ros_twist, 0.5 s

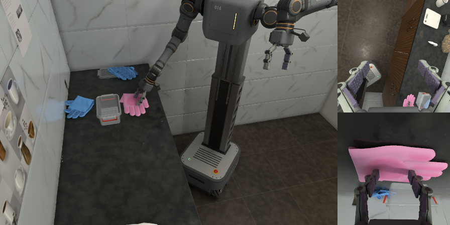R 382 -406 29, 44 -35 -83, 62 78 0, 68. L 423 344 517, 38 14 -91, 84 -45 28, 106. Camera 1390 459 1050, -64 -40 -65, -53 85 1

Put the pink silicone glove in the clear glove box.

right_twist: {linear: {x: 0.000, y: -0.001, z: -0.001}, angular: {x: 0.01, y: -0.01, z: 0.00}}
right_gripper: {position: 0.053}
left_twist: {linear: {x: 0.000, y: 0.000, z: 0.000}, angular: {x: 0.00, y: 0.00, z: 0.00}}
left_gripper: {position: 0.106}
